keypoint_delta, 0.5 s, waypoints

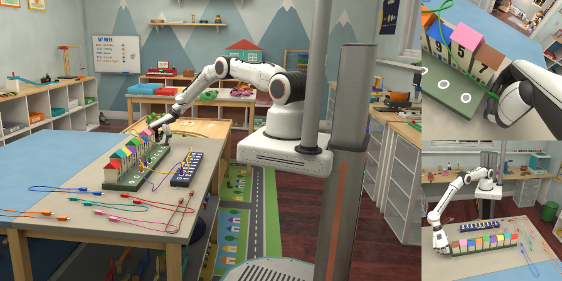R -272 576 1818, -1 98 -19, -100 0 5, 1, tips 25 50 155, 26 83 157, 9 62 105, -14 57 94, -30 55 85. Base. Camera 1338, 0 28 96, 100 -2 0

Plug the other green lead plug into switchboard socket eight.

R499500500496500500505500500t501510494i502489494m500499495r500500496l501501495 B500500500
